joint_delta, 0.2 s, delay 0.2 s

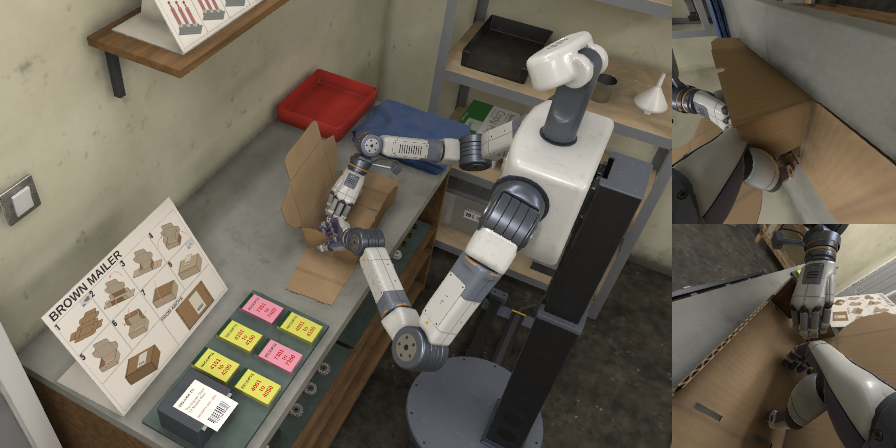R joints 36 16 -41 80 64 -73 -67, 550 -26 17, 18 4 -98, -11 99 2, 71, tips 13 4 124, 20 89 125, 4 91 125, -13 93 121, -27 91 108. L joints 12 33 -39 110 18 -44 -58, 539 130 31, 79 22 -57, -12 97 21, 12, tips 16 -37 123, 21 -62 124, 4 -65 124, -12 -63 121, -27 -65 109. Torso joints 791. Base. Camera -48 1266 1346, 31 -65 -69, -88 -48 5

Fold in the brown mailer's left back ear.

R498494492472489507491502t502499500i501503501m500500500r500500500l500501499 L509498496478505516493488t500492497i499508498m500504499r500503500l499504500 T498 B500500500
